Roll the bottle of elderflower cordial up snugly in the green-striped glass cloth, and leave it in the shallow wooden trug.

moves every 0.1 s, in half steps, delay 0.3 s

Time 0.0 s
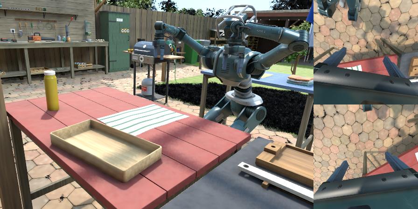C518 R509553668500600501536500407110e549510730 L603550553500600500536500407110e676509540

hold
B503500502
B511502507
B522503515
B533505523
B543507529
B551509535
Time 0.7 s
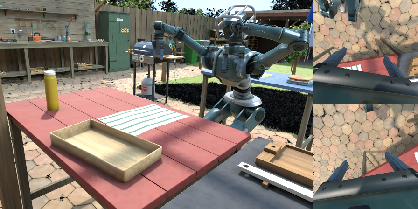C518 R507553665500600500537500407110e547510728 L602550551500600500537500407110e675509539

B558510540
B563511544
B567512545
B568512546
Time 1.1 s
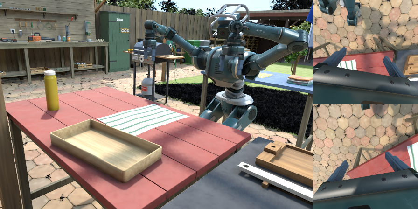C518 R493553646500600501544500410110e527510712 L596550540500600500544500410110e670509534

B568512546
B565512545
B561511542
B555510538
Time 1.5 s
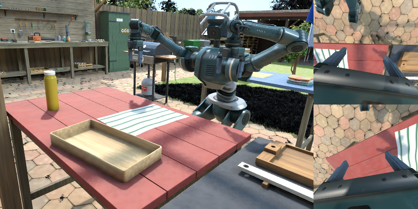C518 R470554606500600501557500418110e498510681 L588550517500600501557500418110e663509523

B548508533
B539507527
B529505521
B518503513
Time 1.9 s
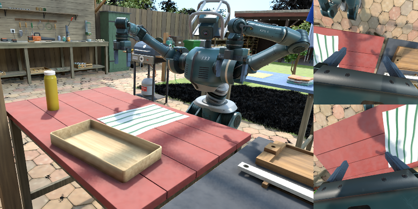C518 R457554576500600501566501425110e474510648 L584551499500600501565500424110e657509512

B508501505
hold
hold
hold
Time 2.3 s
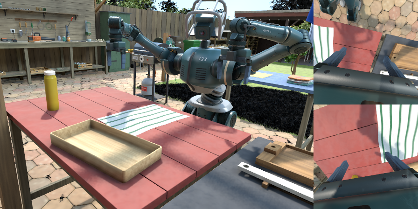C518 R451554556500600501570501429110e464510630 L583551489500600501570501429110e655509506

hold
hold
R494502499500502502500
R484506496497504508500
R465514489492508515500
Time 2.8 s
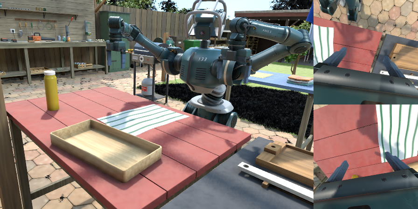C518 R451553557500600501570500429110e463510630 L583550489500600501570500429110e655509506

R448522485489512523500
R436526481488516527500
R432526481486518530500
R430524480484518530500
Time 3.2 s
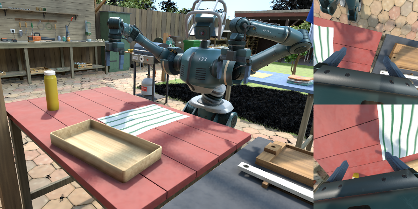C518 R448555556495600498568502427110e463510630 L583550489500600501570500429110e655509506

R430526482486516530500e498504500
R430526480486516530500
R430524480486516530500
R432522483486518530500
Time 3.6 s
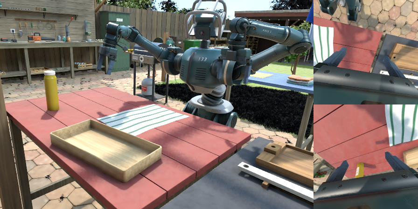C518 R434560552474596490558508419110e462512631 L583550489500600500570500429110e655509506

R432524483486518530500
R432522483485516532500e486528486
R431522485485516532500
R431522485484518530500
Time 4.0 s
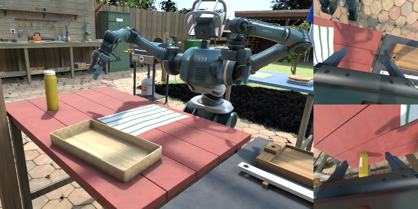C518 R419566548452587486545510411110e461514629 L583550489500600501570500429110e655509506

R434522483486518530500e487538474
R433522485486516530500
R431522485486516530500
R433518485486516530500
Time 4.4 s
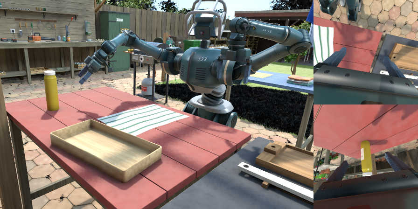C518 R405571544433572484532509406110e459519625 L583550489500600500570500429110e655509506

R439520486486516530500
R451516489489512525500
R465510493492510517500
R482502498
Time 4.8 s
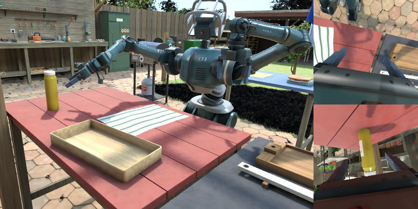C518 R391575541417554486519504402110e457527618 L583550489500600500570500429110e655509506

R494502497
hold
hold
hold
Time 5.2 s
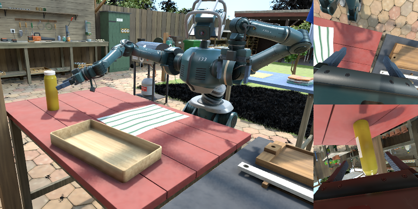C518 R383578539410543490511500401110e457532612 L583550489500600500570500429110e655509506

hold
hold
R502500502
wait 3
R492502499
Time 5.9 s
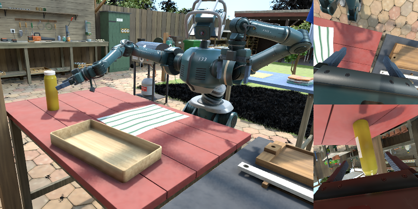C518 R383578539410543489512500401110e457532612 L583550489500600501570500429110e655509506

R484508498500500502497
R466522495
R448532493500500500483
R441534490
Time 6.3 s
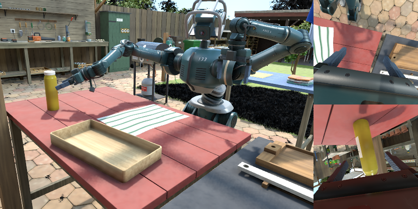C518 R382578539410542489512500401110e457532612 L583550489500600501570500429110e655509506

R447530491500500500466
R467520493
R484510498
R494504499
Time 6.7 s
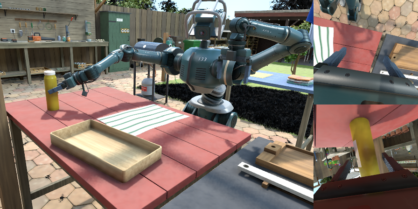C518 R371584537410542490511500401089e458539606 L583550489500600500570500429110e655509506

hold
hold
R500498500500500500460
R500498500500500500460
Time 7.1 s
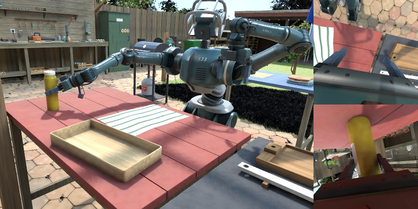C518 R368586536410542490511500401064e459544602 L583550489500600500570500429110e655509506

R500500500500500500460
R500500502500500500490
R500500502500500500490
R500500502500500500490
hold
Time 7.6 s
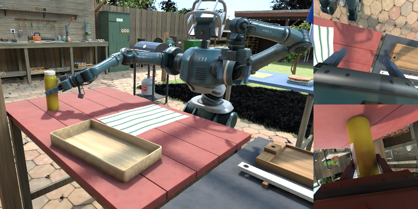C518 R368586536410542489512500401059e459544602 L583550489500600501570500429110e655509506

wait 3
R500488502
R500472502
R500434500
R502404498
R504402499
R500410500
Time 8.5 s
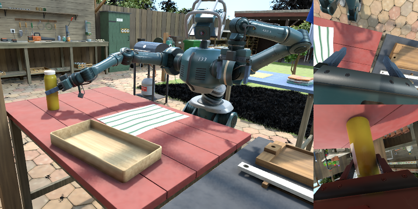C518 R368585537410543490512500401059e458543603 L583551489500600501570500429110e655509506

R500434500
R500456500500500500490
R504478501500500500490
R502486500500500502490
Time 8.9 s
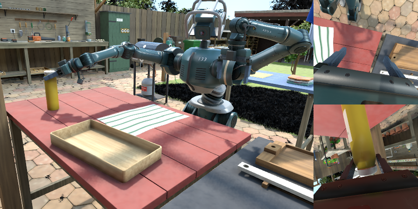C518 R368566536410543489512500401059e459534604 L583550489500600501570500429110e655509506

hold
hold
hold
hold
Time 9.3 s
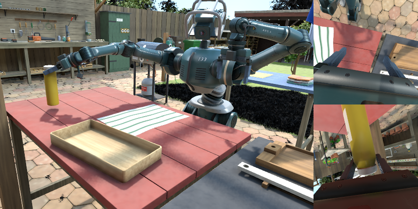C518 R368560536410543489512500401059e460532604 L583550489500600501570500429110e655509506

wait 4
R502498500
R502502500
R502512500
R502520500
R502526500
R500524500
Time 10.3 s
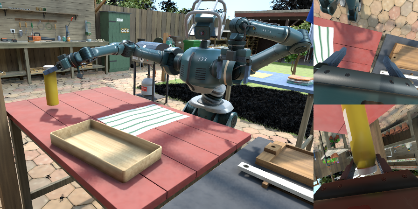C518 R368561536410542489512500401059e460532604 L583550489500600501570500429110e655509506

R500516500
R500508500500500500513
R502502500
R502506500500500500500
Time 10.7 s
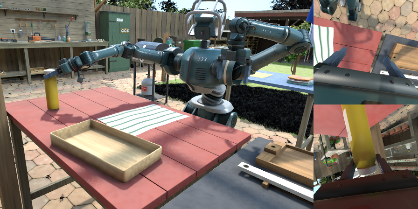C518 R368566536410543489512500401059e459534604 L583550489500600501570500429110e655509506

R500506500
R500504500
R500512500
R500526500
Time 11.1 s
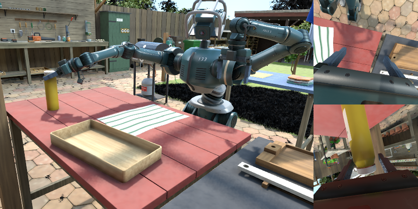C518 R368567536410542489512500401072e459535604 L583550489500600501570500429110e655509506

R500546500
R500562500
R500568500
R500564500500500500480
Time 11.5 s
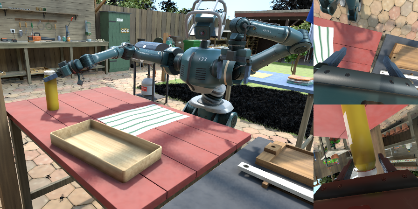C518 R368570536410542489512500401072e459536604 L583550489500600501570500429110e655509506

R500544500
R500522500
R500508500
hold
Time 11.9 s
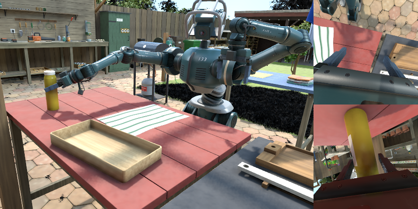C518 R368581536410542489512500401072e458542603 L583550489500600501570500429110e655509506

hold
R502506498500500500490
R502506498500500500490
R502506498500500498490
hold
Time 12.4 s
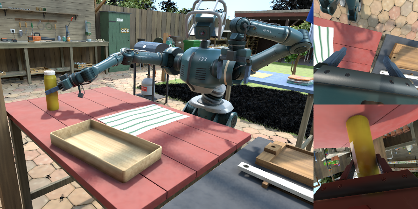C518 R368585537410542490511500401059e458544603 L583550489500600500570500429110e655509506

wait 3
R503494496
R503480496
R502444498
R500406502
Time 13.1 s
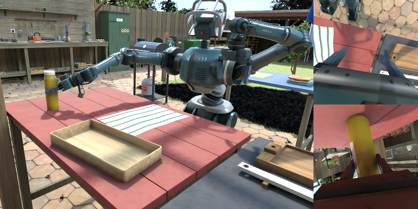C518 R368585537410542490511500401059e458543603 L583550489500600500570500429110e655509506

R502388502
R502398500
R500424500
R502454500
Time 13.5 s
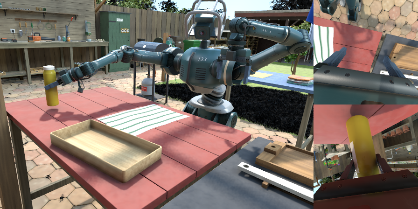C518 R368576536410543490512500401059e459539604 L583550489500600501570500429110e655509506

R502480500
hold
hold
R512496500498502498500 L499502504500498500500
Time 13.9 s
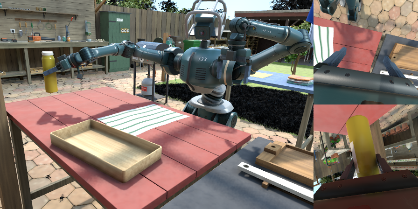C518 R368561536410543490511500401059e460532604 L583550489500600501570500429110e655509506

R529498498497504492500 L495508507502494500500
R557500494493508481500 L487518518504484501500
R582502493490512472500 L478528527506474501500
R596502491488514468500 L471536534506468501500
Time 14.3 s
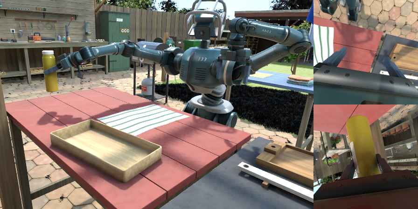C518 R369560536411544490510499401059e460532604 L583551489500600501571500430110e655509506

R600502492487516466500 L469540538508466501494
R602504490487516466500e508474503 L468540540508464501500
R602504490489516466500e510476501 L468540540508464499489
R602502490489516466500e508480499 L466540540508464501500
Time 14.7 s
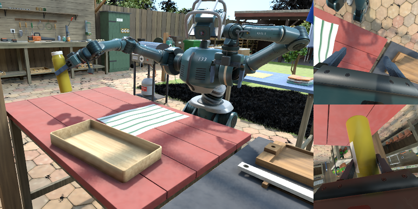C518 R386561535421561494501491400059e460527607 L577557495500600505583503444109e652506506

R603502488487516466500e506486499 L466538540508464501487
R605502488487516466500e504488501 L466538540510464501500e472492486
R605502488489516466500e504492501 L466540540508464501486e471500478
R605504488489516464500e502494500 L467540538508464501500e471506474
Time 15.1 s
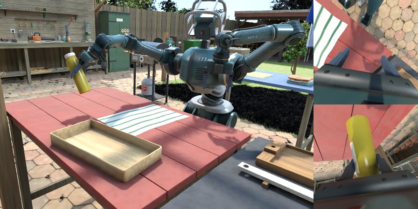C518 R407562533437578496486484402059e462522608 L570566503498599510595505469089e646501507

R605504488487516464500e502496502 L467540538508464501487e469502480
R605506488487516466500 L467538538508464501500e467506477
R605506488489516466500 L466538540508464501487e463510473
R605508488489516464500 L466540540510464501500e462514469
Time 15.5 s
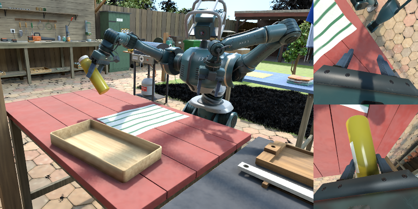C518 R428564531458591495470481407059e462521608 L563574511495599515600506495067e639499503

R607510486487516464500 L465540538510462501486e460516470
R605510488487516464500 L465540538508464501500e457516472
R605510488487516464500 L465538538508464501495e453516473
R605508486487516464500 L467538538508464501500e451516475
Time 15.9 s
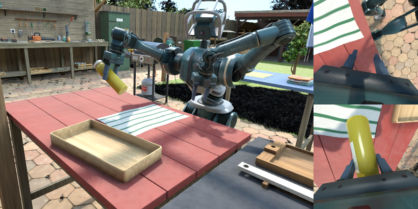C518 R447565529477597491456482412059e462521609 L556582519491598519598506518049e631501498

R605508486487514464500 L467540538508462501500e449518477
R605506486487514464500 L465540538508462501500e442512484
R603504486487516464500 L467538538508464501500e439506490
R597500487489516466500 L471532532508470501500e446506495
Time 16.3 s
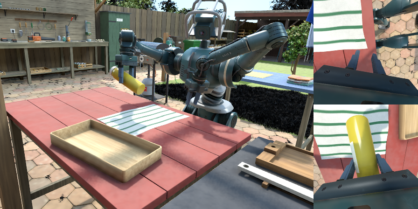C518 R471568526503598482441488420059e461523610 L548591528485597521589504546036e621504492

R584498489490514470500 L478526525506476501500e456502500
R557496494493508479500 L486514514504484501500e471498504
R529496496 L493506507
R508496497
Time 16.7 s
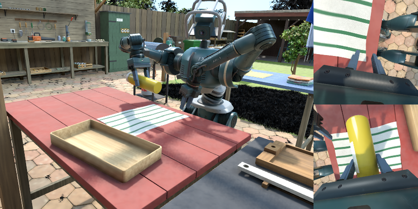C518 R492569523523593473431496428059e459527611 L541599535480595522575501566036e608506490

R504498499498500498500
hold
R500496502
hold
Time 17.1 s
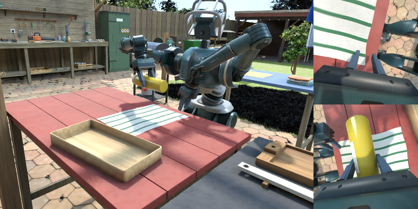C518 R497570523529591470429500430059e459528610 L540600536479595522572500570036e604506490

hold
hold
L502500502
hold
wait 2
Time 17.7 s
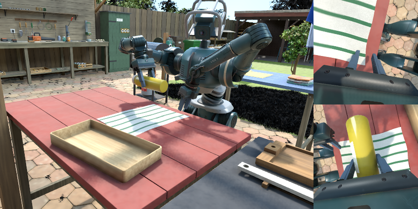C518 R497570523530591470429500430059e458529611 L540600536479595522572500570036e604506490

R500508500
R500526502
R498560502
R498586502
R498602502
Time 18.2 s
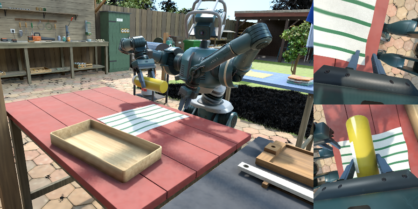C518 R497571523529591470429500430059e458529611 L540600536479595522572500570036e604505490

R498602502e492542499
R497598504e494540499
R497586504e496536497
R500556502
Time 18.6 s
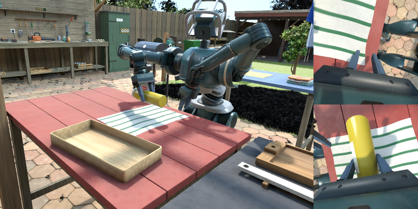C518 R497590523530591470429500430059e456537611 L540600536479595522572500570036e604505490

R500526502 L500498500
R500508502
hold
R500508502502500500500
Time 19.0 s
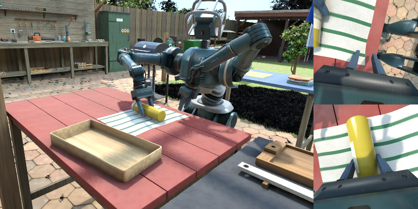C518 R497605523530590470429500430059e455545610 L540600536479595522572500570036e604505490

hold
hold
R500510502502500500517
hold
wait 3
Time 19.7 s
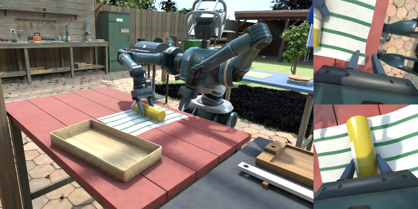C518 R497606523530590469429499430059e455545610 L540600536479595522572500570036e604505490

hold
R500492500
R500476500
R500448500
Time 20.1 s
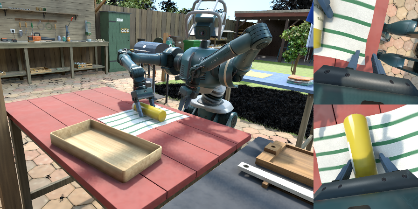C518 R497607523530591470429500430076e455545610 L540600536479595522572500570036e605505490

R501418504
R507418521
R518444549504500503500
R524474576505500505487
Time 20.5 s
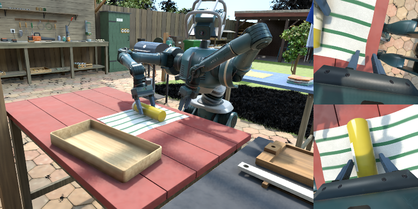C518 R497602523530591470429500430076e455543611 L540600536479595522572500570036e605505490

R529492595505500505500e491476565
R532508603505500505473
R532520605507500507500
R532536603507500507477
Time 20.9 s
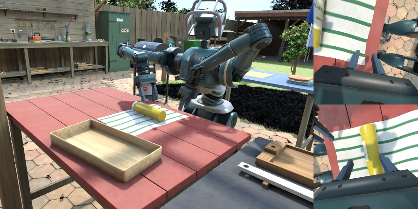C518 R500589533528592471429500430076e455536618 L540600536479595522572500570036e605505490

R531550599507500505500
R525550580506500503500
R515536551504500503500
R507520525
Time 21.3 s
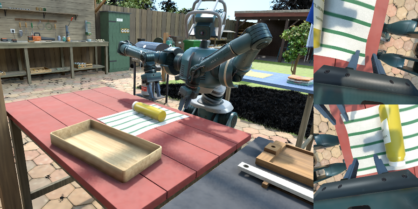C518 R506592552524594474429499430045e453535632 L540600536479595522572500570036e605505490

R503508508
hold
hold
R500500500
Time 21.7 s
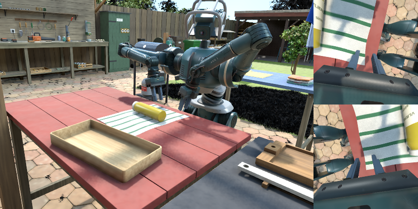C518 R510600567521595477428499430036e452538638 L540600536479595522572500570036e605505490

hold
R498502500
hold
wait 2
R500504500 L500504500
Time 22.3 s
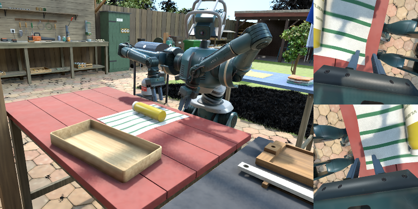C518 R510601567522595477428500430036e452538638 L540600536479595522572500570036e605505490

R500510500 L498510498e497514492
R500524500e499504492 L496520497e492526483
R498534498 L495528495e486524484
R498534498 L497530495
R498528500 L497526495
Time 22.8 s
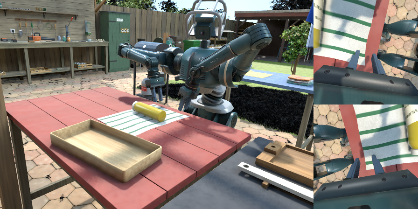C518 R510601567522595477428500430036e452539638 L540601536479595522572500569036e604506490

R498516500 L498514498
R498512500502500500500
hold
hold
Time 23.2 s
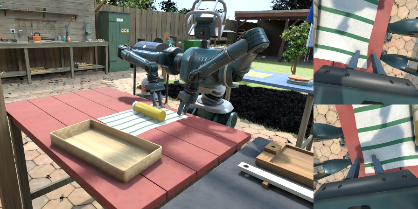C518 R510608567522595477429499430035e452541637 L539607535479595522572500569036e601510488

R496510497502500500483 L497506495500498498482
R493508493502500500465 L493506493500498498464
R487508490 L489506490
R489506492 L491506491
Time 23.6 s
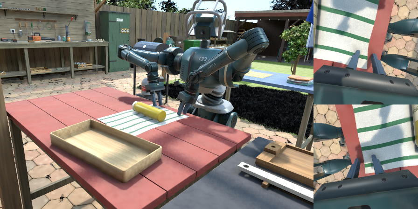C518 R510608567521595477429499430035e452541637 L539607535478595522572501569035e601510488

R491508493 L493506491
R491508493 L493506491
R493508495 L493506491
R493506495 L495506493
